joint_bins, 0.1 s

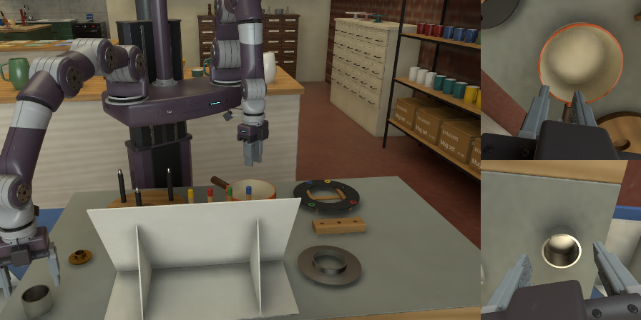R joints 49 75 10 54 0 41 -33, 404 -578 72, 0 0 -100, -27 -96 0, 84. L joints -21 19 43 107 0 11 34, 336 83 169, -1 0 -100, 22 -97 -1, 31. Torso joints 817. Base. Camera 1228 -634 645, -74 55 -38, 60 80 -1

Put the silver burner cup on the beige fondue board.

128 134 127 124 128 127 128 228 128 128 128 128 128 128 128 84 128 128 128 128
